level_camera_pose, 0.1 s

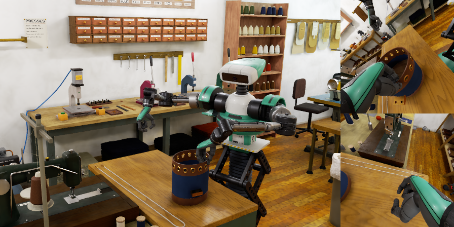R -106 610 1934, 43 89 -16, -85 34 -39, 6, tips 18 32 106, 18 62 108, 6 43 74, -10 40 66, -21 39 59. L 188 657 1606, 1 100 -1, 72 -1 -69, 0, tips 17 -43 124, 19 -56 124, 4 -54 125, -12 -52 120, -27 -53 109. Base. Camera 1708, 0 25 97, 100 -2 0
R473653733543589484415534461006t500500500i500500500m500500500r500500500l500500500 L547664651501600499572499431000t500500500i500500500m500500500r500500500l500500500 B500500500

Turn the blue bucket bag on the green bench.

Ri500500499l501500500 L546664652501600499572499431000t500501500i500498500m501498500r499498500l500499500
